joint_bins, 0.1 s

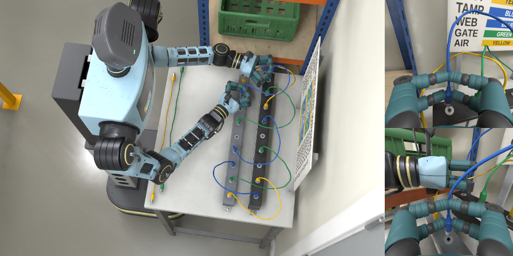R joints 15 -3 -65 57 21 21 83, 422 210 100, 56 83 -5, 83 -56 1, 0, tips 19 -5 106, 19 5 107, -19 10 107, -19 -12 107. L joints -15 -5 16 94 102 -30 -16, 524 251 147, 97 -22 -6, -22 -98 2, 0, tips 19 4 106, 19 -5 107, -19 -11 107, -19 10 107. Torso joints 881. Base. Camera 406 -585 1849, -9 32 -94, 99 14 -4

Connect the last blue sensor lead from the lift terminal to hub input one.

129 127 127 125 128 131 129 0 128 128 128 128 128 128 128 128 128 128 128 128 130 125 131 124 133 124 119 1 128 128 128 128 128 128 128 128 128 128 128 128 128 128 128 128
